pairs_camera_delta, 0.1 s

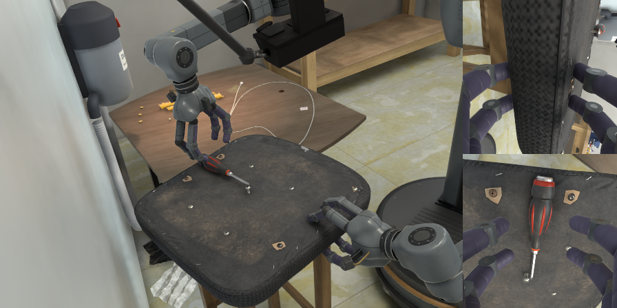R -59 -22 1133, 26 78 57, 62 -59 53, 70, tips 22 -45 176, 22 44 176, -22 44 176, -22 -44 176. L 220 177 979, -49 2 87, -38 -90 -20, 63, tips 22 45 175, 22 -37 175, -22 -36 175, -22 45 175. Camera 873, -14 -83 -54

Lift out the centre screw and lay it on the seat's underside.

R: position x=-1 y=+1 z=+0 rotation rx=+0.1 ry=+0.3 rz=-0.3 grip=-1 thumb thumb_x=+0 thumb_y=+1 thumb_z=+0 index index_x=+0 index_y=+0 index_z=+0 middle middle_x=+0 middle_y=+0 middle_z=+0 ring ring_x=+0 ring_y=-1 ring_z=+0 | L: position x=+0 y=+1 z=+1 rotation rx=-1.0 ry=+0.8 rz=-0.1 grip=-15 thumb thumb_x=+0 thumb_y=-32 thumb_z=-9 index index_x=+1 index_y=+42 index_z=-15 middle middle_x=+1 middle_y=+42 middle_z=-18 ring ring_x=+0 ring_y=-49 ring_z=-15
